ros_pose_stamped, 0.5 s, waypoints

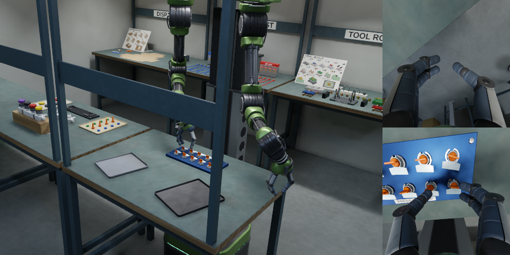R 213 -45 883, 0 -1 -100, -3 -100 1, 54, tips 0 -37 148, 12 34 147, -12 33 147. L 379 579 912, 0 0 -100, -75 66 0, 24, tips 0 21 145, 12 -20 147, -12 -20 146. Base. Camera 1707 1076 1727, -75 -55 -37, -60 80 4
right_pose: {position: {x: 0.2134, y: -0.0453, z: 0.8829}, orientation: {x: 1.000, y: -0.013, z: 0.001, w: 0.003}}
right_gripper: {position: 0.0535}
right_thumb: {thumb_x: 0.0000, thumb_y: -0.0369, thumb_z: 0.1484}
right_index: {index_x: 0.0115, index_y: 0.0339, index_z: 0.1469}
right_middle: {middle_x: -0.0115, middle_y: 0.0335, middle_z: 0.1470}
left_pose: {position: {x: 0.3789, y: 0.5794, z: 0.9123}, orientation: {x: -0.411, y: 0.912, z: 0.000, w: 0.001}}
left_gripper: {position: 0.0240}
left_thumb: {thumb_x: 0.0000, thumb_y: 0.0212, thumb_z: 0.1453}
left_index: {index_x: 0.0115, index_y: -0.0201, index_z: 0.1469}
left_middle: {middle_x: -0.0115, middle_y: -0.0197, middle_z: 0.1463}
base: {forward: 0.0000, left: 0.0000, turn_left: 0.000}

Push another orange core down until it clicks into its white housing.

right_pose: {position: {x: 0.2143, y: -0.0468, z: 0.8858}, orientation: {x: 1.000, y: -0.012, z: 0.001, w: 0.010}}
right_gripper: {position: 0.0525}
right_thumb: {thumb_x: 0.0000, thumb_y: -0.0350, thumb_z: 0.1455}
right_index: {index_x: 0.0115, index_y: 0.0343, index_z: 0.1470}
right_middle: {middle_x: -0.0115, middle_y: 0.0330, middle_z: 0.1470}
left_pose: {position: {x: 0.3787, y: 0.5794, z: 0.9121}, orientation: {x: -0.411, y: 0.912, z: 0.000, w: 0.001}}
left_gripper: {position: 0.0239}
left_thumb: {thumb_x: 0.0000, thumb_y: 0.0205, thumb_z: 0.1452}
left_index: {index_x: 0.0115, index_y: -0.0207, index_z: 0.1469}
left_middle: {middle_x: -0.0115, middle_y: -0.0194, middle_z: 0.1464}
base: {forward: 0.0001, left: 0.0000, turn_left: 0.000}
